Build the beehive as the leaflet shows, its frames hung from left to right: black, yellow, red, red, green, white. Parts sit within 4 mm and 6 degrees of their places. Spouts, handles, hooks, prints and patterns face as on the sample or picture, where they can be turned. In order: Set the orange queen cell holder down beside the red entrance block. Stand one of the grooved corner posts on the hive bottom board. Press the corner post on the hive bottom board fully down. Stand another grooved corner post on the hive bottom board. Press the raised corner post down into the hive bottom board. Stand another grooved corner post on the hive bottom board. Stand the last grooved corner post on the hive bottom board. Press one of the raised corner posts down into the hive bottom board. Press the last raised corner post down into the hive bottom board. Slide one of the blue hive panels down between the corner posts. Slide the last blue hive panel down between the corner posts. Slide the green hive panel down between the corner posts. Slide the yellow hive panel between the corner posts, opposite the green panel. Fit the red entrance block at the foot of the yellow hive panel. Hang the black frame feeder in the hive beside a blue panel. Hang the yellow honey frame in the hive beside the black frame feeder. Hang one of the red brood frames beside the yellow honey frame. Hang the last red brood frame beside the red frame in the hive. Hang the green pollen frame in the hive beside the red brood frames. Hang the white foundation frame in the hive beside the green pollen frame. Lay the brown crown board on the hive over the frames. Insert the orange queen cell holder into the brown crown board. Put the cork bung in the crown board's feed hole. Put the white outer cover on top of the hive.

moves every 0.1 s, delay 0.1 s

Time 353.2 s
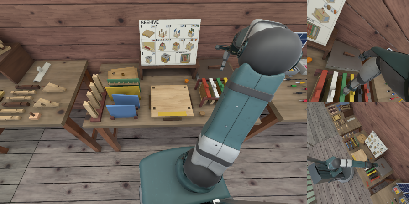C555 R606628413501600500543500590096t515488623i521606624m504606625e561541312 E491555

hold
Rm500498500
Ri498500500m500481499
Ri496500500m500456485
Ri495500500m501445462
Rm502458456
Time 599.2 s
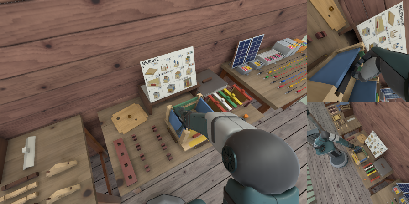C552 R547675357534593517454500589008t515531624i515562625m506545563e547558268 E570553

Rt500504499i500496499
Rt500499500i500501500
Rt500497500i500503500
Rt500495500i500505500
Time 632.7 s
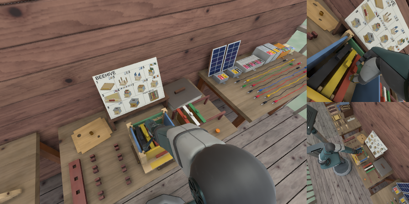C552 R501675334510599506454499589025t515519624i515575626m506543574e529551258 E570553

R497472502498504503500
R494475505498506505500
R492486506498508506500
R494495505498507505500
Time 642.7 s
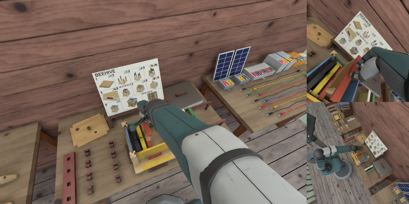C552 R493636334502600501461500592009t517529624i516560625m506545563e533537238 E570553

B535501521
B520500512
hold
hold
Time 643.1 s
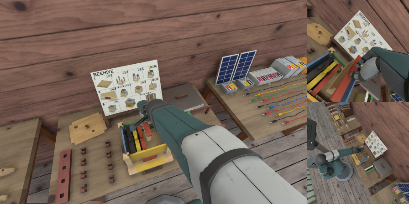C552 R492636334502600500461500592009t517529624i516560625m506545563e533537238 E570553

hold
hold
hold
hold
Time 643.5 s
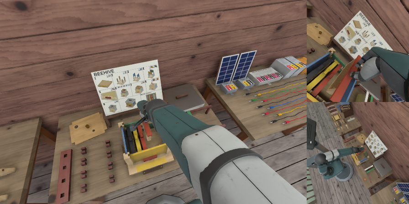C552 R493636334502600500461500592009t517529624i516560625m506545563e534537238 E570553

R503508497500501500500t499516495
R506520494
R506534494500501500500
R503544496
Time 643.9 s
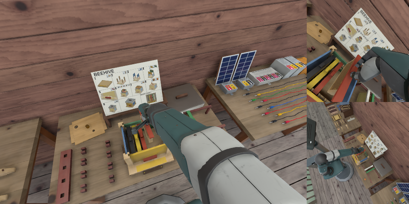C552 R494641332502600500462500593009t515528624i516560625m506545563e534538239 E570553

R502549498
R501547500
R501537499
R500524499
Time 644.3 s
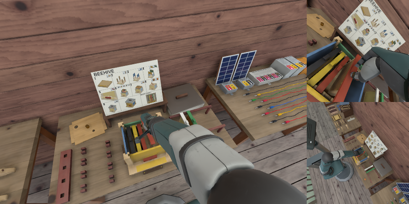C552 R495661332502600500463501593009t515528624i516560625m506545563e530543248 E570553

R500511499
R500503500
R500500500
Rt502517495
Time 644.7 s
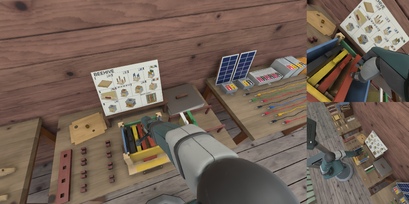C552 R495666332502600500462500593009t515528624i516560625m506545563e529546252 E570553

hold
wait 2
R501500500498506504500
R501501501497511507500
R501502501498508505500
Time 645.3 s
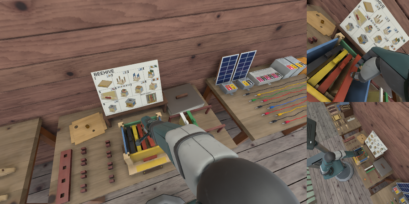C552 R495666332500600499465501594009t515528624i516560625m506545563e529546252 E570553

R501502500499503502500
R500504499
R500507499
R500510500
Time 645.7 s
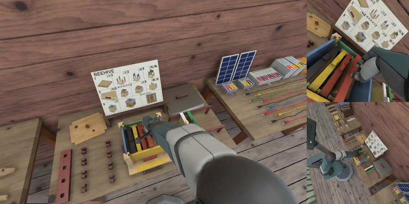C552 R495667332495600497472501596009t515528624i516560625m506545563e529547253 E570553

R500512500
R500512500
R500511500
R500510500t503517495
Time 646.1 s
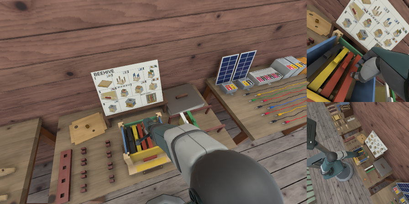C552 R495672332495600497472501596009t515529624i516560625m506545563e528549256 E570553

R501509499
R501505499
R500501500
hold
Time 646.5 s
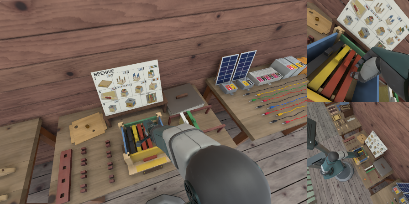C552 R495676332495600497472501596009t515528624i516560625m506545563e527551258 E570553

hold
hold
Rt501509498i501492498
Rt500499500i500499500
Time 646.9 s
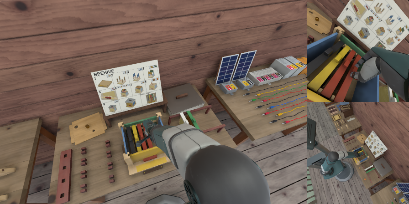C552 R495676332495600497472501596009t515528624i516560625m506545563e527551258 E570553

Rt500498500i500502500
Rt500496500i500504500
Rt501491500i500513500m500500502
Rt500490500i499513500m500498506
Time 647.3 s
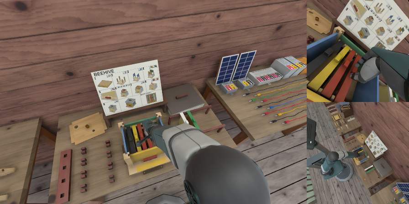C552 R495675332495600497472501596014t515525624i516563626m506545563e527551258 E570553

Rt500495500m500499504
Ri500503499m500500506
Rt500501500m500500506
Rt500501500
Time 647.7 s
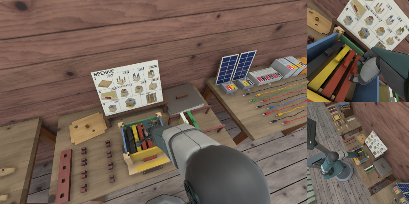C552 R495675332495600497472501596026t515518624i515574625m506544569e527551258 E570553

Rm500499503
Rm500500502
R500495500
R500487500
R499478502501497498500
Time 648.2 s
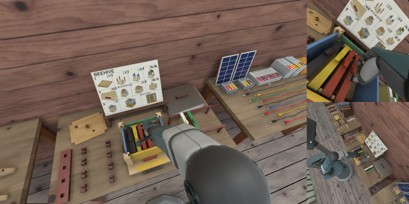C552 R495675332495600497472501596025t515519624i515574625m506544574e527551258 E570553

R497472505503491494500
R496472507504487492500
R496476507504486491500
R497484506503490493500
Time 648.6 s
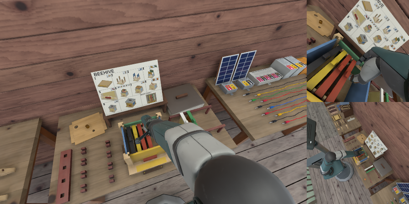C552 R494665334502600501462500593025t515519624i515575625m506544574e529547253 E570553

R498492503501495497500
hold
hold
hold
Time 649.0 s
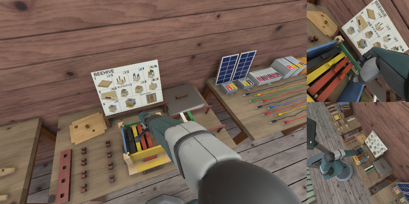C552 R494660336508600504454500589025t515519624i515575625m506544574e529546251 E570553

B503500499
B513500495
B527500489
B541499484
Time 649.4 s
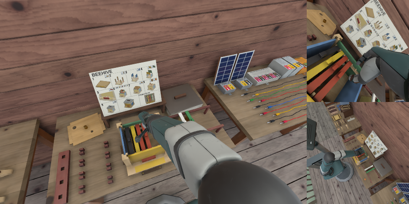C552 R494660336508600504454500589025t515519624i515575625m506544574e529546251 E570553

B552499480
B559499478
B563499476
R501500500 B563499474
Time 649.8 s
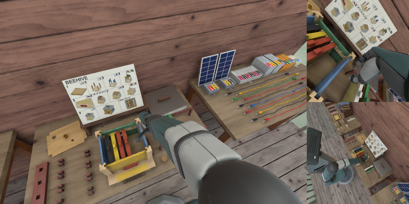C552 R494660336508600504454500589025t515519624i515575625m506544574e526546250 E570553

B560499474
B553499477
B542499481
R498499499 B530500487
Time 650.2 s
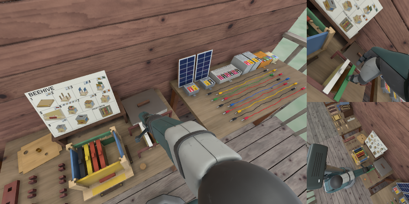C552 R493661335507600503454500589025t515519624i515575625m506544574e526546250 E570553

B516500494
hold
hold
hold
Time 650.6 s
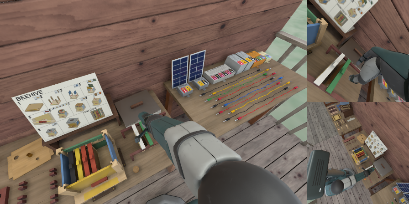C552 R493660335508600503454500589025t515519624i515575625m506544574e529546251 E570553

hold
hold
hold
R500501500
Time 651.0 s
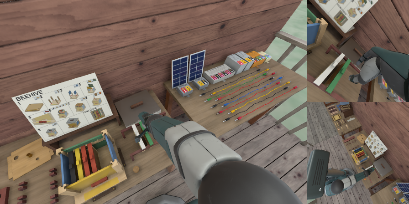C552 R494660336508600503454500589025t515519624i515575625m506544574e529546251 E570553

R500509502
R499519504
R498532507
R497540508
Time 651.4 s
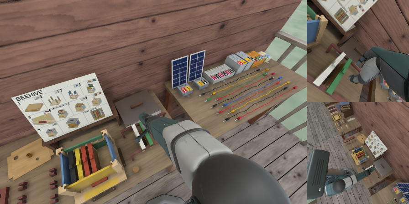C552 R493666337508600503454501589025t515519624i515575625m506544574e528548254 E570553

R498539507
R498532504
R499524502
R500518500
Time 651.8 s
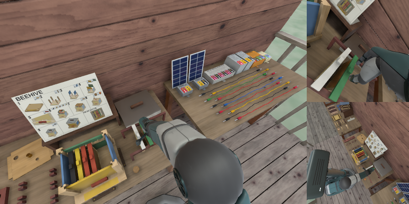C552 R492681339508600503454501589025t515519624i515575625m506544574e525557263 E570553

R501510500
hold
hold
hold
R499500500t500505500i500496500
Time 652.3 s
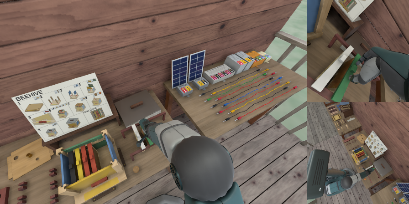C552 R492684340508600504454500589025t515519624i515575625m506544574e524560265 E570553

R498500500
R498499499t500505500
Rt500504500i500497500
Rt500504500i500497500
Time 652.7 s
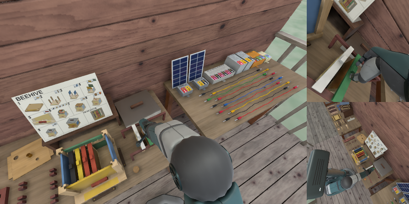C552 R492684339508600503454500589018t515524624i516571625m506544574e523560265 E570553

R500500500t500504500i500497500
Rt500504500i500497500
Rt499504500i499496500
Rt499504500
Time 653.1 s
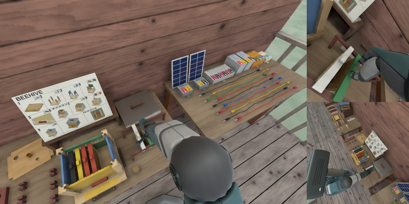C552 R492684339507600503454500589012t516528624i516568625m506544574e523560265 E570553

Rt500504500i500496500
Rt500505500i500496500
Rt500503499i500497499
Rt501508497i501492497m500500498
Rt501514495i502486496m500500497
Rt501515495i502486496m500500497
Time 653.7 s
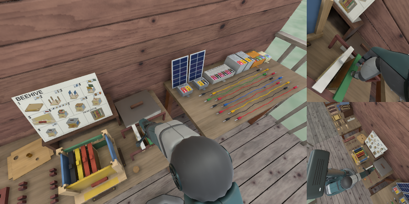C552 R492684339508600503454500589007t515532624i515564625m506544573e523560265 E570553

Rm500500497
Ri502486496m500500497
R500498500m500500497
R500491500m500500497
R500482500
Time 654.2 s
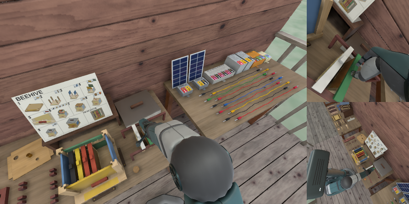C552 R492684339507600503454500589007t515532624i515564625m506544569e523560265 E570553

R500471500m500500497
R500462499
R500454499m500500497
R501450498
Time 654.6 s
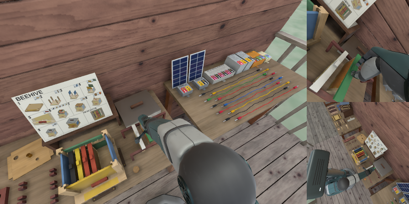C552 R492671339507600504454500589007t515532624i515564625m506544566e525554260 E570553

R502448494
R504448489t502514496m500501498
R505450486
R505455486
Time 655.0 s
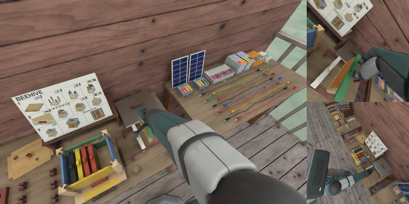C552 R493650336507600504454500589007t515532624i515564625m506545563e530543248 E570553

R504465489
R502476492
R501488496
hold
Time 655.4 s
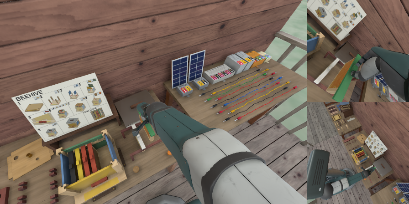C552 R494636332507600504454500589007t515532624i515564625m506545562e534537237 E570553

hold
hold
B499500500
B493500501
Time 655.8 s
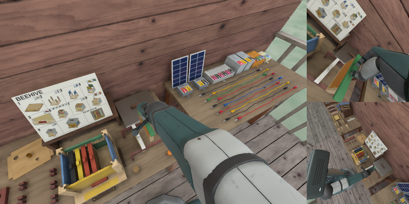C552 R494636332507600503454500589007t515532624i515564625m506545562e534536237 E570553

B483500501
B469500500
B457500500
B447500501
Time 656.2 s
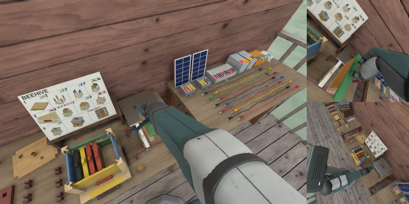C552 R494636332507600503454500589007t515532624i515564625m506545562e536537237 E570553

B441500501
B435500501
B434500500
R500499499 B434500500
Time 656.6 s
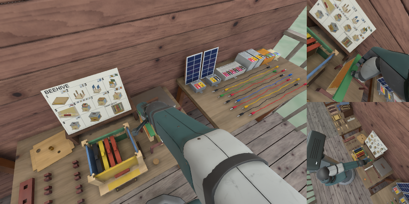C552 R494636332507600503454500589007t515532624i515564625m506545562e538537238 E570553

B438500500
B444500500
B453500500
B463500500
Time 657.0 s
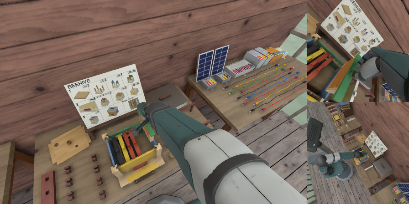C552 R494636332508600503454500589007t515532624i515564625m506545562e537536238 E570553

B475500500
B488500500
hold
hold
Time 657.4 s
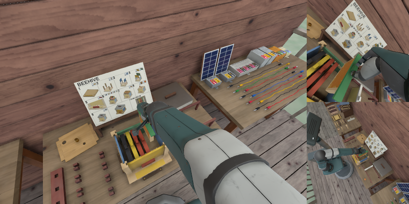C552 R494636332508600503454500589007t515532624i515564625m506545562e535536237 E570553

hold
hold
hold
hold
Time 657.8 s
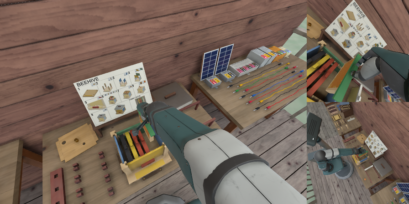C552 R494636332507600503454500589007t515532624i515564625m506545562e535536237 E570553

hold
hold
R501497493
R503499488501500501500
R503513487
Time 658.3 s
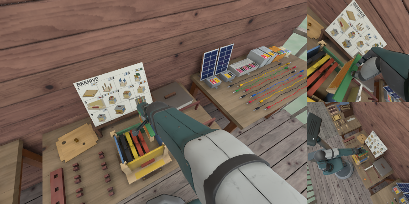C552 R494636331507600503454500589007t515532624i515564625m506545562e535536236 E570553

R502532490
R500544496
R500547499
R500544499t500514495
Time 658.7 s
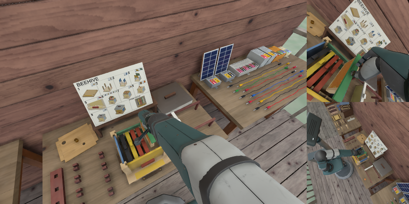C552 R495647327507600504454499589007t515532624i515564625m506545562e533537238 E570553

R501540499
R500531499
R500521500
R500509500
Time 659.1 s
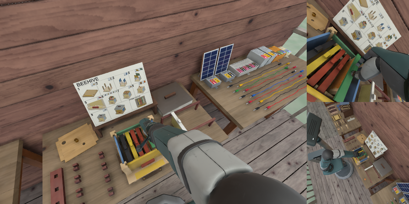C552 R495663327507600504454500589007t514533624i515564625m506545562e530543248 E570553

hold
hold
hold
R500500499
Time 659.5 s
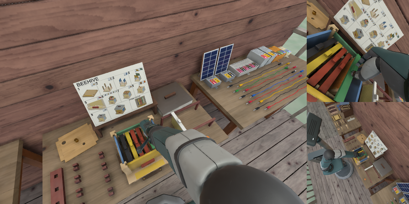C552 R495666327507600504454499589007t514533624i515564625m506545562e529545250 E570553

hold
hold
hold
R500500500501501501500
R500501500502503503500t502513496i503485495
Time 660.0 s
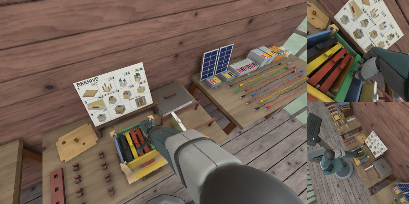C552 R495666327507600504454499589007t514533624i515564625m506545562e529545250 E570553

R500502499
R500503499
R500505500
R500507500
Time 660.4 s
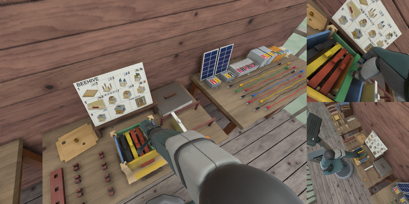C552 R495667327504600506456497590007t515532624i516564625m506545562e529545250 E570553

R500510500
R500512499
R500512499
R500511500
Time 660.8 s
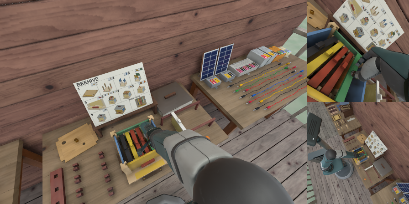C552 R495671327504600506456497590007t515532624i516564625m506545562e528547253 E570553

R500510500
R501509500
hold
R500501500
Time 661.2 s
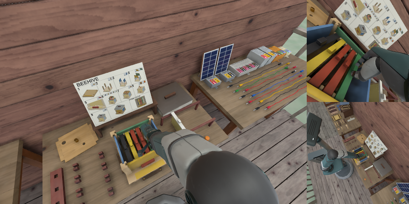C552 R495676327504600506456497590007t515532624i516564625m506545562e527550256 E570553

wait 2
Rt501507498i500493498
Rt499500500i500499500
Rt500498500i500502500
Rt500496500i501504500
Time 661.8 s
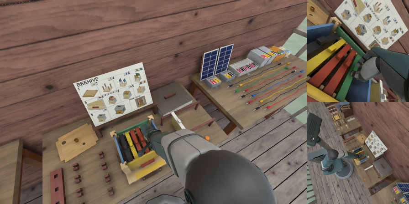C552 R495676327504600506456497590009t515531624i516565625m506545562e527550256 E570553

Rt500489500i500510500m500499503
Rt501489500i500510500m500499506
Rt500492500i499505500m500500507
Rm500500506
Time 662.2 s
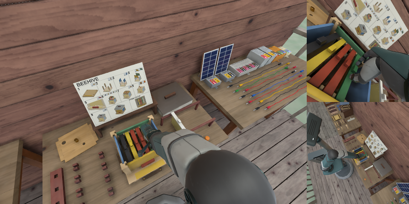C552 R495676327504600506456497590023t515521624i516574625m506544567e527550256 E570553

Rm500500505
Rm500499504
hold
Rm500500502
R500495499
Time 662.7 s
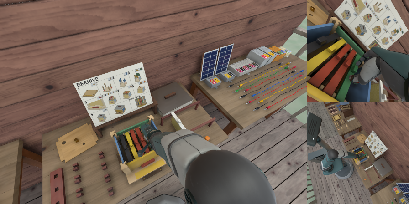C552 R495676327504600506456497590025t515519624i515574625m506543573e527550256 E570553

R500487499
R502479501
R507475504500500499500
R518479511501500497500
